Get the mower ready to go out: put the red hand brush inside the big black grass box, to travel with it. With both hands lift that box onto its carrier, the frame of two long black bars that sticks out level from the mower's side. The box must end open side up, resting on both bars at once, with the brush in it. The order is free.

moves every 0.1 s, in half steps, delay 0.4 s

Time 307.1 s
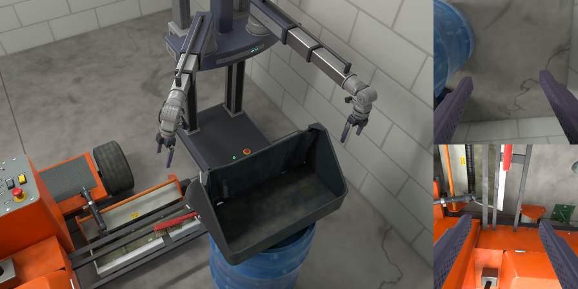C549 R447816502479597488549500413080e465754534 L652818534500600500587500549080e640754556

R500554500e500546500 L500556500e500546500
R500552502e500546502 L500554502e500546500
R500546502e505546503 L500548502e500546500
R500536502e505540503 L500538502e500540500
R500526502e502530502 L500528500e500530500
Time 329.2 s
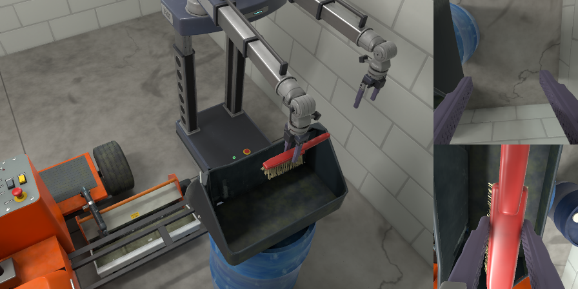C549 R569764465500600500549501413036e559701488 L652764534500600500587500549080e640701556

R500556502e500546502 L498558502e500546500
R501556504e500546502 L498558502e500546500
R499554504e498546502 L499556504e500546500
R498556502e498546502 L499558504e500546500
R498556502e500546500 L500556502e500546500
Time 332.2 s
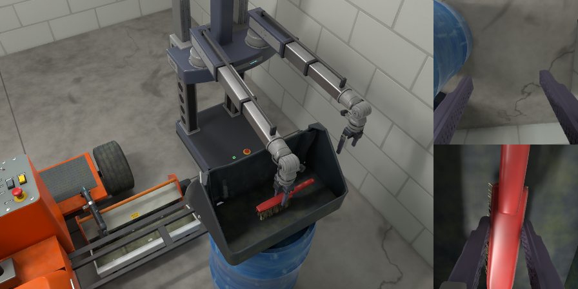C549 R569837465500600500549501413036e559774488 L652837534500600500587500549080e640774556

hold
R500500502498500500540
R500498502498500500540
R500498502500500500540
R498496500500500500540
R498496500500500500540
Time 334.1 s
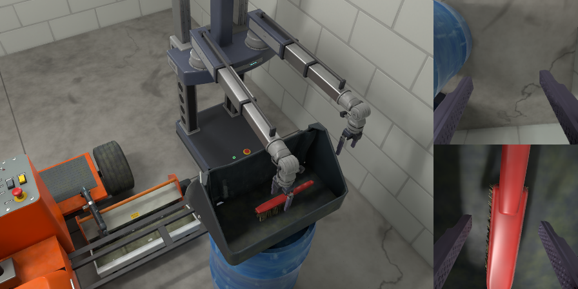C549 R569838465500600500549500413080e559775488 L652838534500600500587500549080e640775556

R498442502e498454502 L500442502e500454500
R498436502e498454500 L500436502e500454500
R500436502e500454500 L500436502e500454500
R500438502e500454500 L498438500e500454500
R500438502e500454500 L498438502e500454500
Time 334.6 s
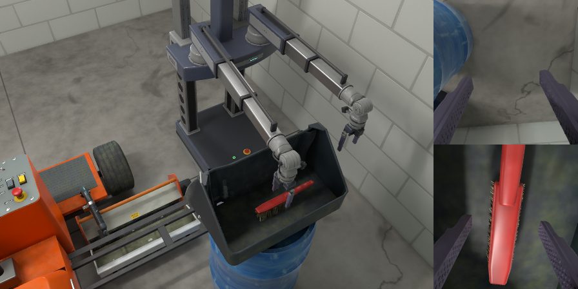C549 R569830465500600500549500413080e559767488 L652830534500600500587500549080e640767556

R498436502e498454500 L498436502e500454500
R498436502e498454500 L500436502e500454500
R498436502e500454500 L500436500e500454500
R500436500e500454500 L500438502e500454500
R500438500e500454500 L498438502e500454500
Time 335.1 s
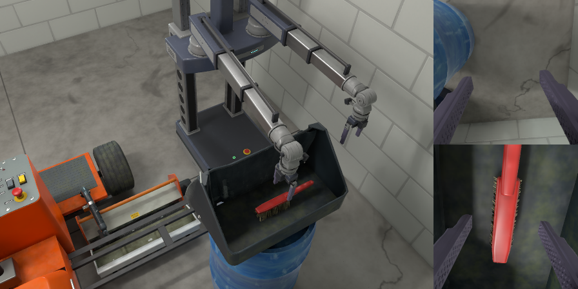C549 R569817465500600500549500413080e559755488 L652817534500600500587500549080e640755556

R500438502e500454500 L498438502e500454500
R498436502e498454502 L498436502e500454500
R498434502e498452502 L500436502e500452500
R500438502e500454500 L500438502e500454500
R500436502e500454500 L500436500e500454500
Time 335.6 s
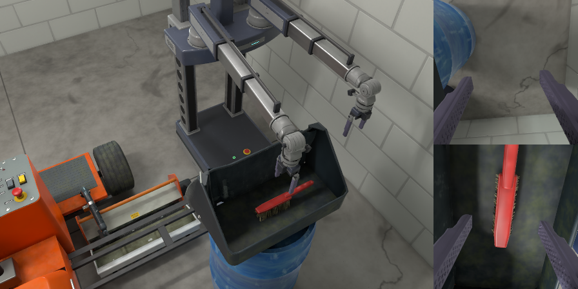C549 R569805465500600500549500413080e559742488 L652805534500600500587500549080e640742556

R500436502e500454500 L498436502e500454500
R498438502e498454500 L498438502e500454500
R498440502e498454500 L498440502e500454500
R498444502e498454500 L500444502e500454500
R500450502e500454500 L500452502e500454500
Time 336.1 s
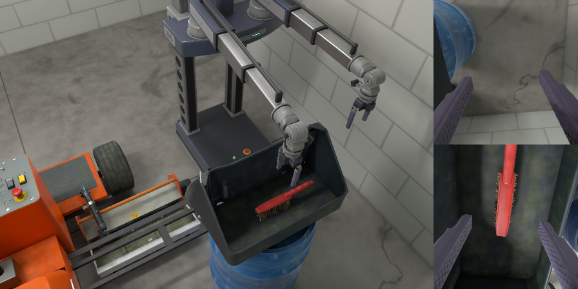C549 R569792465500600500549500413080e559730488 L652792534500600500587500549080e640730556

R500464502e500466500 L500464502e500466500
R500480502e500482500 L498480502e500482500
hold
hold
R478498503 L489498492
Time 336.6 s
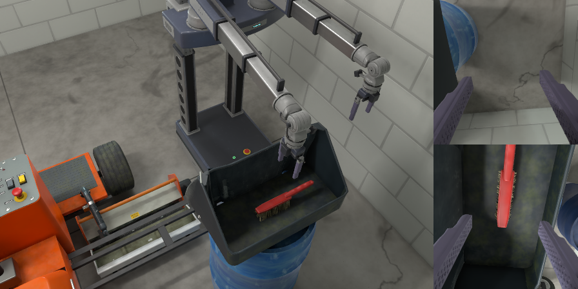C549 R569780465500600500549500413080e559717488 L652780534500600500587500549080e640717556

R454496505498500502500 L475496480
R424496506497500505500 L458496466
R406496507495500507500 L449496459
R396496508495500507500 L444498454
R396496508495500507500 L444498454
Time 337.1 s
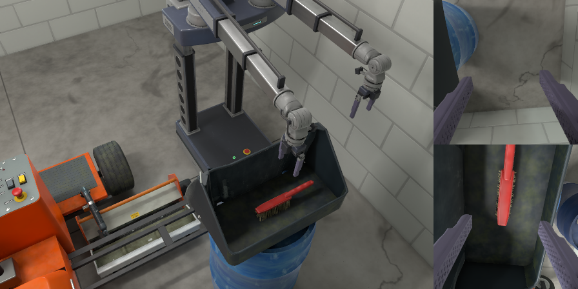C549 R568778465499600500549500413080e558715488 L651778533500600500587500549080e639715555

R396496508497500509500 L444498452
R394496508497500509500 L444498452
R394496508495500509500 L444498454
R396494510495500507500 L444498454
R396494510495500507500 L444496454
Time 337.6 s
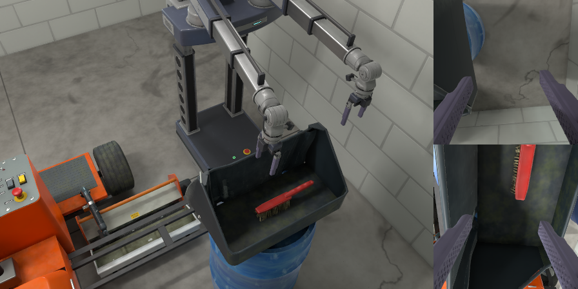C549 R548778466495600497549500413080e541715493 L641778524500600500587500549080e629715545

R400494508497500507500 L446496454
R418494507497500507500 L456498462
R438494506497500507500 L467498473
R468496505 L484498486
R490496504
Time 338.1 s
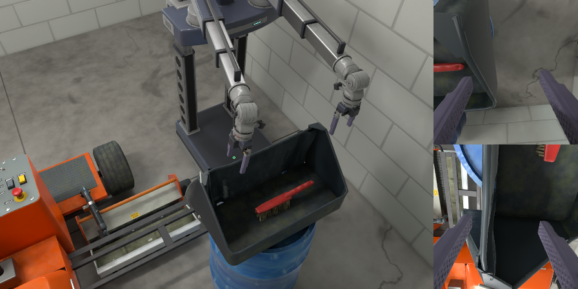C549 R518777468488599493549500413080e520715497 L625778510500600500587500549080e617715534

hold
hold
R500500502 L501500504
R500510502e500514500 L501512504e500514502
R500526502e500530500 L500526502e500530500
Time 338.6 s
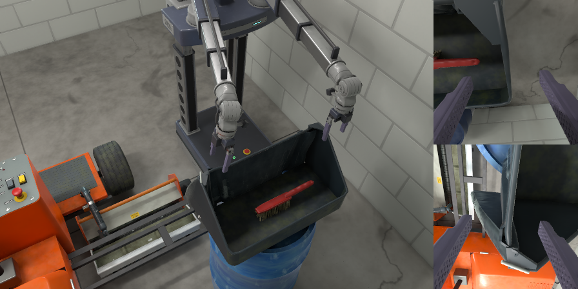C549 R505777469485598491549500413080e511715499 L618778503500600500587500549080e611715527

R500542502e498540498 L500542502e500540500
R500554502e496546499 L500554502e500546500
R500558502e495548497 L500558502e500548500
R500556502e498546498 L500556502e500546500
R500556502e500548500 L500556502e500548500
R500556502e500546500 L500558502e500546500
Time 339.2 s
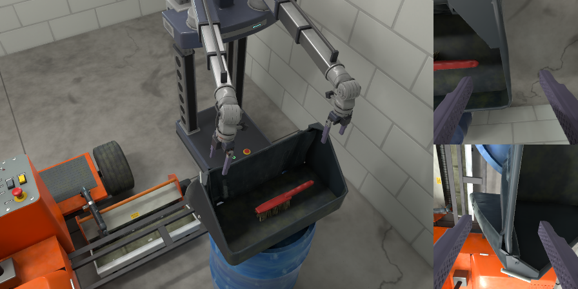C549 R505781469485598491549500413080e511720499 L618782503500600500587500549080e611720527

R501556504e500546500 L500556502e500546500
R501554504e500546500 L500556502e500546500
R500550502e502546500 L500550502e500546500
R500536502e504540501 L500538502e500540500
R500518502
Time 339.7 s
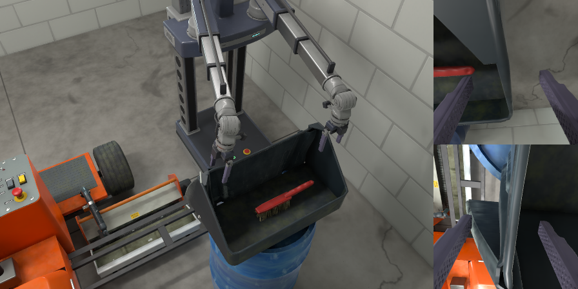C549 R505795468485599492549500413080e511733499 L618796503500600500587500549080e611733527

hold
R500494502
hold
hold
R500498502500500500460 L500498502500500500460
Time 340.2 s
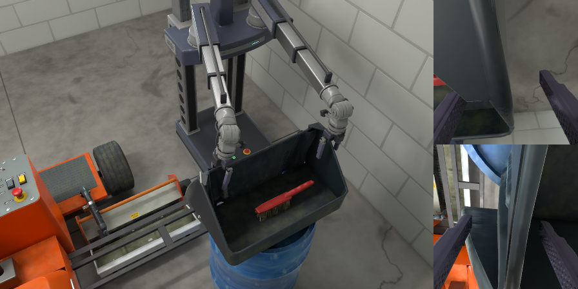C549 R505805469485598491549500413080e511743499 L618806503500600500587500549080e611743527

R500498502500500500460 L500498502500500500460
R500498502500500500460 L500498502500500500460
hold
L500496502500500500460
R500496502500500500460 L500496502500500500460
R500496502500500500460 L500496502500500500460
R500496502500500500460 L500496502500500500460
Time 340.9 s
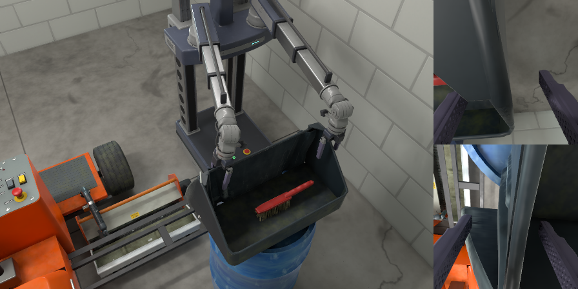C549 R505805469485598492549500413079e511743499 L618806503500600500587500549074e611743527

R500496502500500500460 L500498502500500500462
R500498502500500500461
L501498504
hold
hold
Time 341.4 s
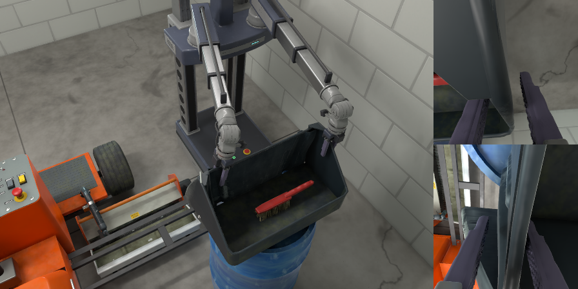C549 R505805469485598492549500413039e511743499 L618806503500600500587500549029e611743527

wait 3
R500492502 L505492505
R500478502e499482504 L505480505e501482506
R501460504e499464504 L505460505e501464504
R499444506e498454502 L503446508e500454502
R499436506e501454506 L501440508e501454504
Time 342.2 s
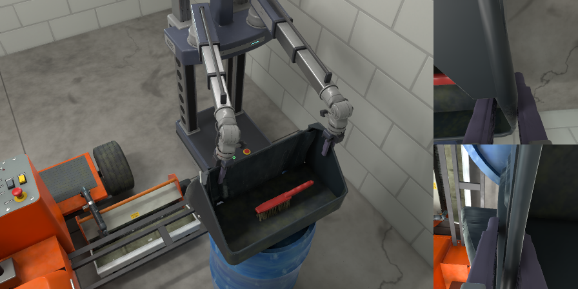C549 R505805468485598492549501413015e511743498 L617806503500600500587500549018e611743527

R499450504e496468503 L503454506e501468504
R501472504498500498500e496488501 Le500488502
Re496504501
hold
hold
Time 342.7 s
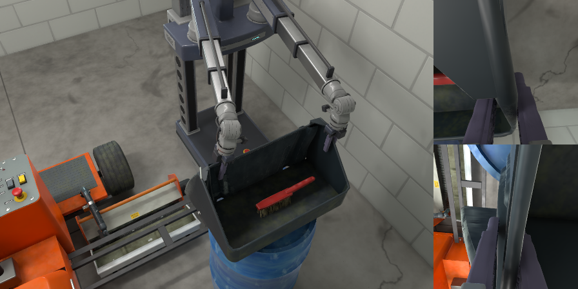C549 R505797469484598492549501413016e511734499 L618798503499600501587500549018e611734527

hold
R486490504 L489494506
R470490505e472506502 L475494508
R449492508e452506505 L453494509
R433492511e438508508 L435496510
R413492512e420508508 L417496511
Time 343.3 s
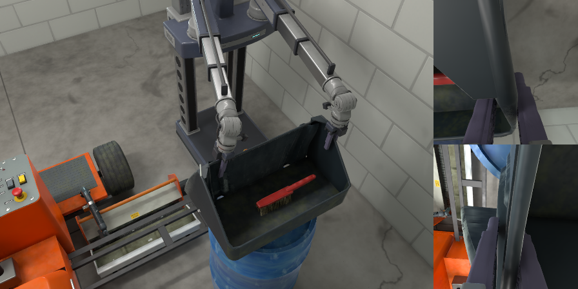C549 R505794469484598492549501413016e511732499 L618795503499600501587500549018e611732527

R401492513e412506510 L405494513
R395490514e407506511 L397494514
R395490514e404506509 L397494514
R397492514e406508509 L399496514
R397492512e406508509 L399496514
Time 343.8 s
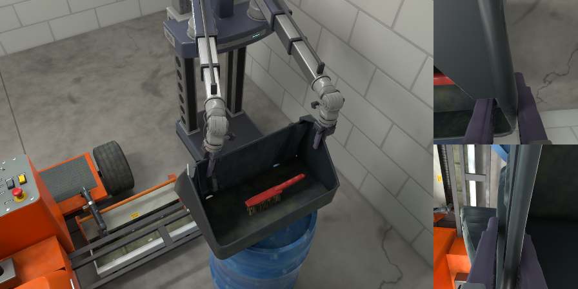C549 R492794469484598492549501413016e500732500 L604795504500600501587500549018e599732529

R395492512e406508507 L397496514
R395490512e406506507 L397496514
R397492514e406508507 L399496516
R397490514e406506507 L399496516
R397490514e406506507 L399496514
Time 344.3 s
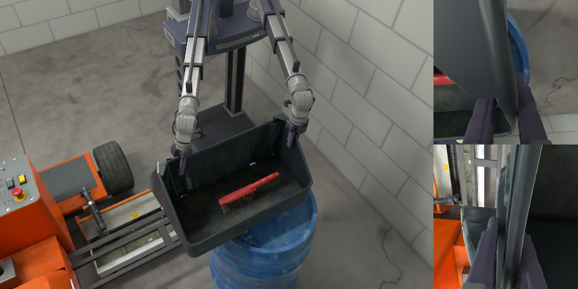C549 R468794471484598492549501413016e477732502 L580795506500600501587500549018e576732531

R395490512e404506505 L397496514
R395492512e404508505 L397496514
R395490512e404506505 L397496514
R399490514e406506505 L401496513
R399490512e405506503 L401496513
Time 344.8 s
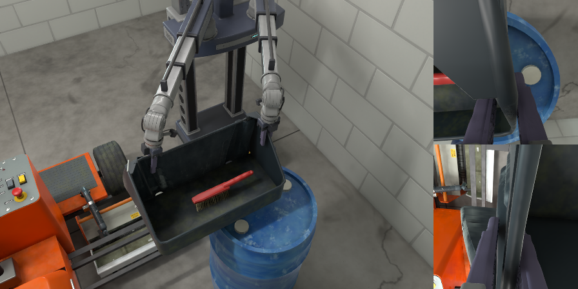C549 R438794474484598492549501413016e454732504 L551795508500600501587500549018e553732533

R397490512e403508503 L399496514
R397490512e401506503 L399496514
R399490514e403506503 L399496516
R397490514e401506503 L399496516
R399490514e401506503 L399496514
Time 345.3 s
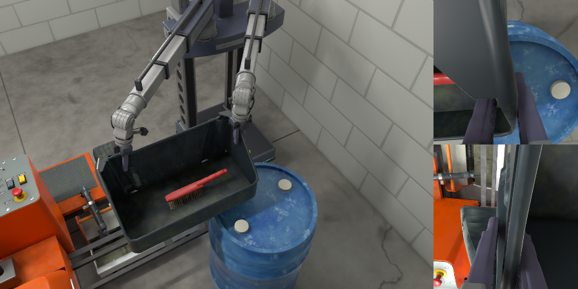C549 R411794476484598492549501413016e431732505 L524795510500600501587500549018e529732535

R399490512e401506501 L399496514
R397490512e399506502 L399494514498498500500
R401488512e401506501 L401494513
R411488512e409506502 L411494512
R425488510e421508500 L425496512
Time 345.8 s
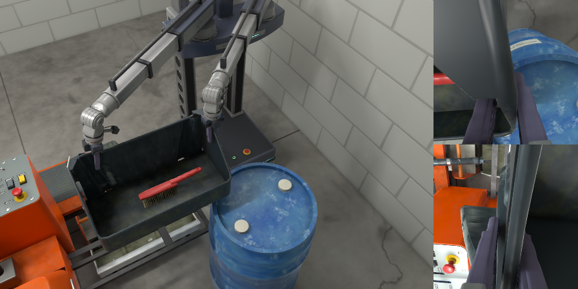C549 R384795478484598492549501413016e407732506 L497795512500600501587500549018e506732536

R446490506e441508499 L447496508
R464488506e457508499 L467494507
R485488504e474506500 L485494506
R497488505e486506500
Re492508499
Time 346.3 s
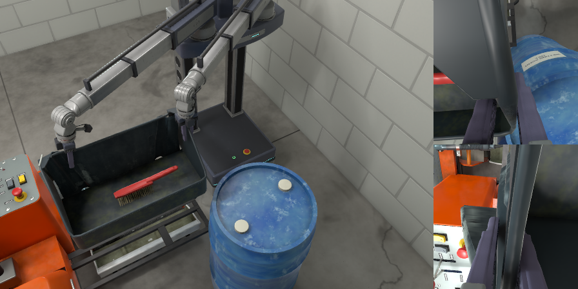C549 R360795480484598492549501413016e385732506 L472795514500600501587500549018e484732537

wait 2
Re494508499 L505496503e498508498
R504494501e498514500 L505500503e498514498
R504502501e498522500 L505508503e498522498
R504510501e498530500 L505516503e500530498
R505516503e496532501 L505522503e498532500
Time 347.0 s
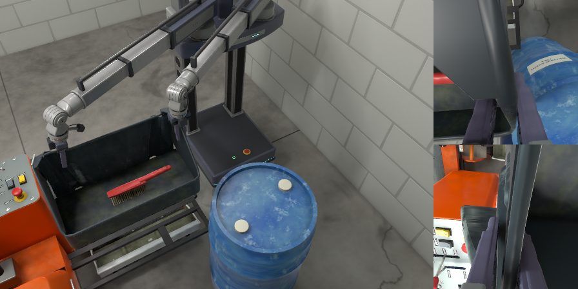C549 R355795480484598492549501413016e380732506 L467795515500600501587500549018e480732538

R505522503e496536501 L505528503e498536500
R505528503e494540501 L507534503e498540500
R504536501e494544499 L505542503e498544500
R504542501e491546497 L505548503e498546500
R505542503e491546497 L505548503e498546500
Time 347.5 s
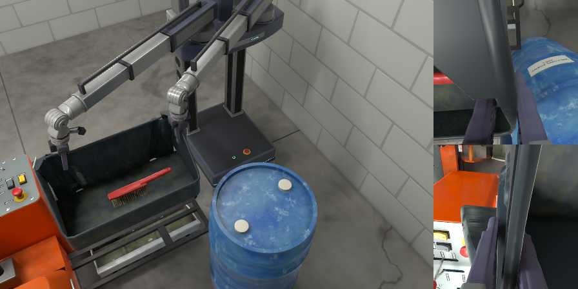C549 R355799480484598492549501413016e380736506 L467800515500600501587500549018e480736538

R505540503e494546499 L507546503e498546500
R505540503e494546499 L507546503e498546500
R504540501e492546499 L505546503e498546500
R504542501e491546497 L505548503e498546500
R504540501e492546499 L505546503e498546500
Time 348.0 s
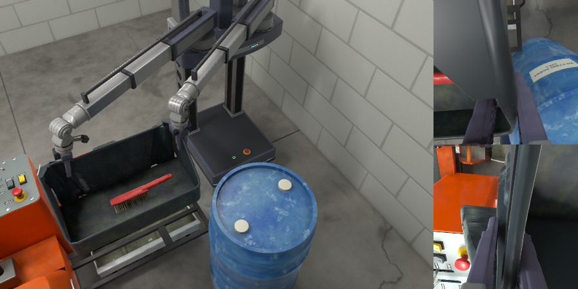C549 R355811480484598492549501413016e380747506 L467812515500600501587500549018e480747538

R505542503e492546499 L507548503e498546500
R505542503e492546499 L507548503e498546500
R505542503e492546499 L505548503e498546500
R504542501e491546497 L505548503e498546500
R504542501e491546497 L505548503e498546500
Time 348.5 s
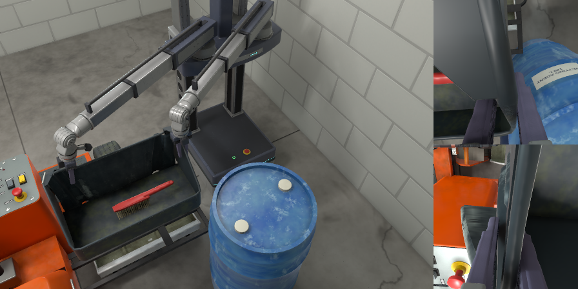C549 R355824480484598492549501413016e380760506 L467824515500600501587500549018e480760538

R504544501e491546497 L505550503e498546500
R504540501e494546499 L505548503e498546500
R504542501e492546499 L505548503e498546500
R504542501e492546499 L505548503e498546500
R504542501e492546499 L505548503e498546500
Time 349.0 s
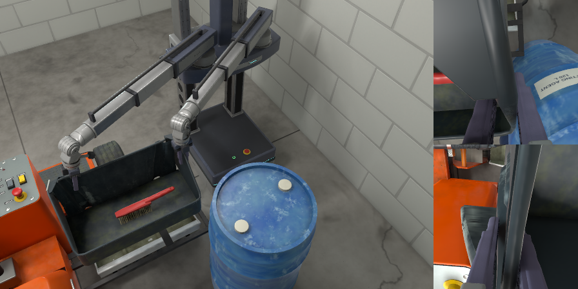C549 R355836481484598492549501413016e380772506 L467837515500600501587500549018e480772538

R504540501e494546499 L505546503e500546500
R504540501e494546499 L507546503e500546500
R504540501e494546499 L506546501e500546500
R504542501e494546499 L504548501e498546500
R504542501e492546499 L505548503e498546500
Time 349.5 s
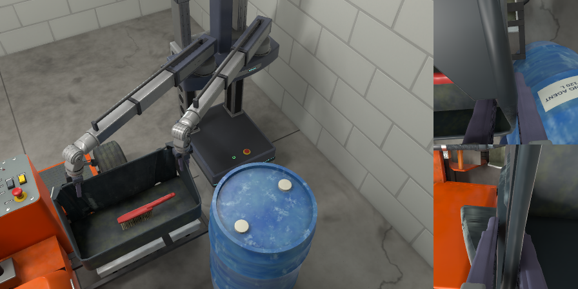C549 R355849480484598492549501413016e380785506 L467849515500600501587500549018e479785538

R505540503e494546499 L505546503e498546500
R505542503e492546499 L505548503e498546500
R504540501e492546499 L504546501e498546500
R504542501e492546499 L504548501e498546500
R504542501e492546499 L505548503e498546500
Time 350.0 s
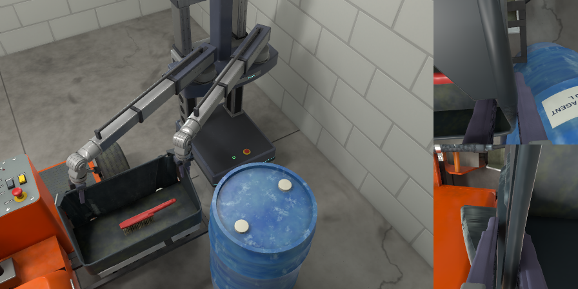C549 R355861480484598492549501413016e380797506 L467862515500600501587500549018e480797537

R504540501e494546499 L505546503e498546500
R504542501e494546499 L505548503e498546500
R504540501e494546499 L504546501e498546500
R504540501e494546499 L504546501e498546500
R504542501e494546499 L504548501e498546500
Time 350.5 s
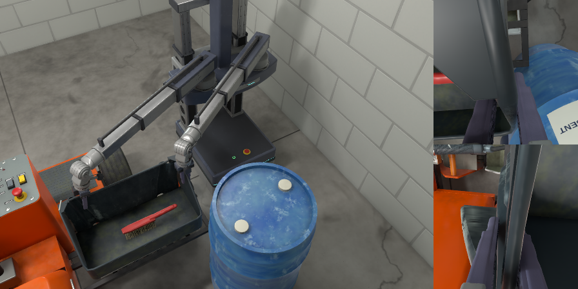C549 R355874481484598492549501413016e380810506 L467874515500600501587500549018e480810538

R504538501e494546499 L504544501e498546500
R504534501e496546501 L505540503e498546500
R504526501e496544503 L505532503e498544500
R504516499e498536500 L504522501e500536498
R504508501e498528500 L504514501e500528498
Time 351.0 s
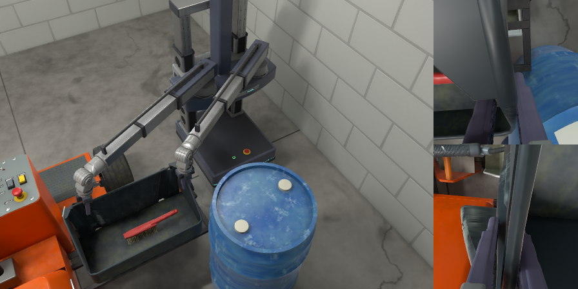C549 R355886481484598492549501413016e380822506 L467887515500600501587500549018e480822537

R502502502e498522500 L504508501e500522498
Re494514501 Le498514500
hold
hold
R504490499e494510499 L505498503e498510500
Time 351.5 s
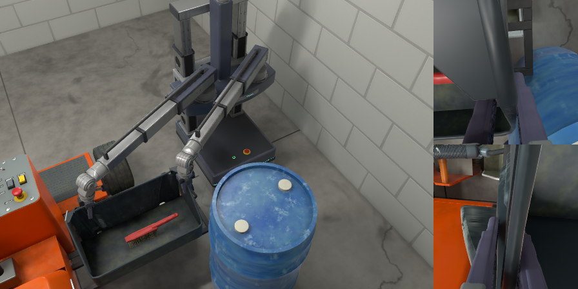C549 R355894481484598492549501413016e380831506 L467895515500600501587500549018e480831537

R504502499e496518501 L505508503e498518500
R504520501e496532501 L505526503e498532500
R502538502e494544501 L504544501e498544500
R502544502e492548499 L504550501e498548500
R504542501e494548499 L504548501e498548500
R504540501e494546499 L505546503e500546500
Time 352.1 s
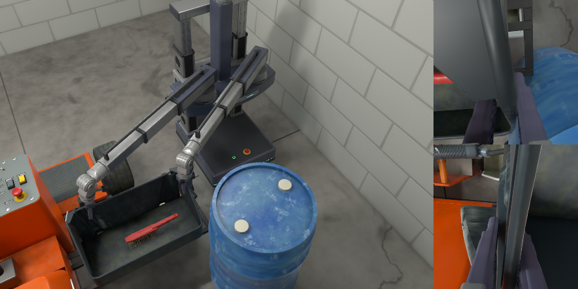C549 R355896481484598492549501413016e380833506 L467897515500600501587500549018e480833537

R504540499e494546499 L504546501e500546500
R504538499e494546499 L504544501e498546500
R504530499e496546503 L504536501e500546500
R504514501e494532501 L504520501e500532500
Re494514499 Le500514500
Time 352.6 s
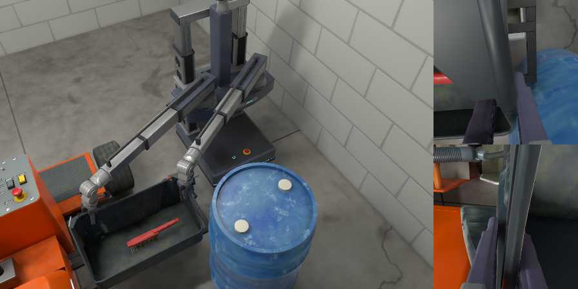C549 R355909481484598492549501413016e380845506 L467909515500600501587500549018e480845537

Re493508497 Le500508498
Re493510497 Le500510498
Re494510499 Le500510498
Re494510499 Le498510500
Re494510499 Le498510500
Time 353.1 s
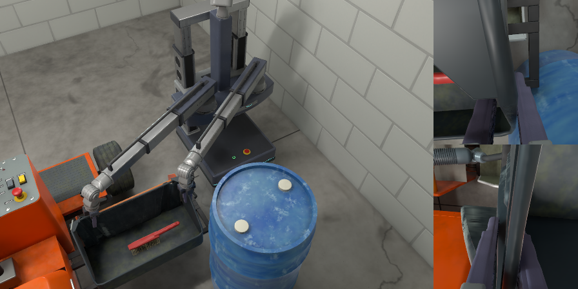C549 R355915481484598492549501413016e380853507 L467916515500600500587500549018e480853538

Re494510499 Le498510500
R502492502500500500500e498510498 Le498510500
Re498510498
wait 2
R502498502500500498540 L503500504500500500540
R502498502500500498540 L503500504500500500540
R502498500500500498540 L502500502500500500540
R502498500500500498540 L502500502502498500540
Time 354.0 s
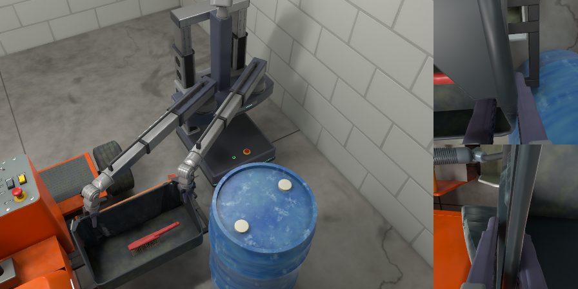C549 R355915481483598492549501413015e380853507 L467916515500600500587500549018e480853538

R504498499500500500540 L502498502500498500540
R504496501500500500540 L500498502500500500540
R504494499500500500540 L500496502500500500540
L500496500500500500533
hold
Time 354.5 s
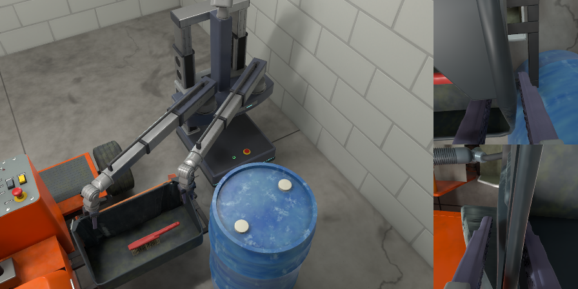C549 R354916481484598491548500412036e380854506 L468917515500600500587500549034e480854538

hold
hold
hold
hold
hold
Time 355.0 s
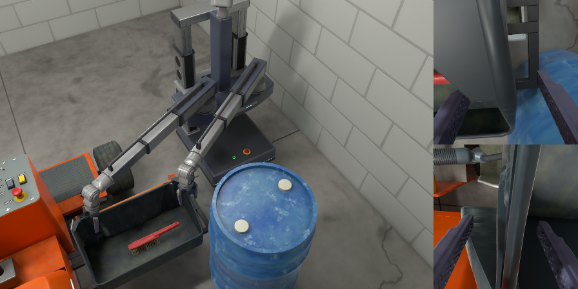C549 R355916481483598492548501412080e380854506 L468917515500600500587500549079e479854538

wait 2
R500490502 L502492500
R500480502e498486498 L502482500e500486498
R500468500e498474498 L500470502e500474498
R500456500e498462498 L500458502e498462498
R502446500e500456500 L500448500e498456498
R502438502e502452502 L502440500e500452498
R502436502e502454502 L502438500e500454498
R500436500e500454500 L500436502e500454498
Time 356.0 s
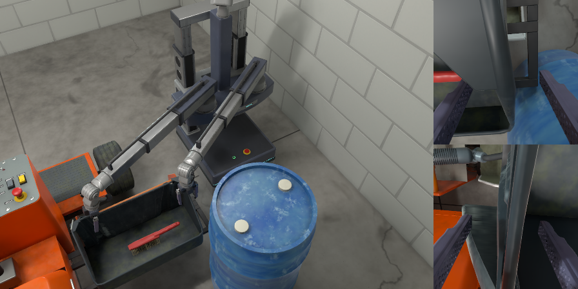C549 R355913481483598492548501412080e380851506 L468914515500600500587500549080e480851538

R500434500e500454498 L500436502e498454498
R500436500e500454498 L500436500e498454498
R502436500e498454498 L500438500e498454498
R502434500e500454498 L500434500e500454498
R502436500e500454500 L502436502e500454498
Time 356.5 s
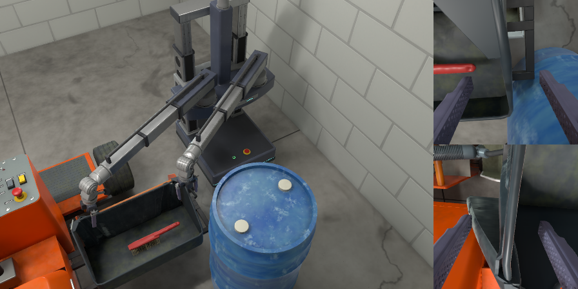C549 R355901481483598491548501412080e381839507 L468902515500600500587500549080e480839538

R500438502e498454498 L502438502e500454498
R500436502e498454498 L502436500e500454498
R500436502e498454500 L500436500e498454498
R502438500e498454498 L500438500e498454498
R502436500e500454498 L500436502e498454498
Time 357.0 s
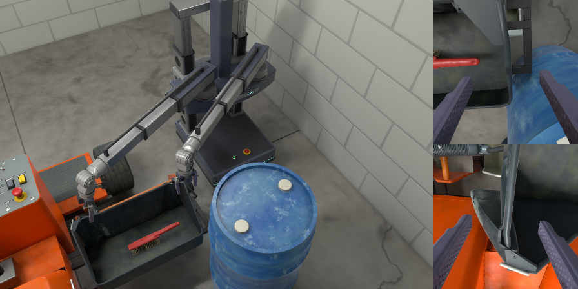C549 R355888481482598491548501412080e381826507 L467889515500600500587500549080e480826538

R500436500e498454498 L502436502e500454498
R500438502e498454498 L502440502e500454498
R500446502e493454497 L502448500e498454498
R502458500e493462497 L500458500e497462496
R502476500e495480497 L500476500e498480498
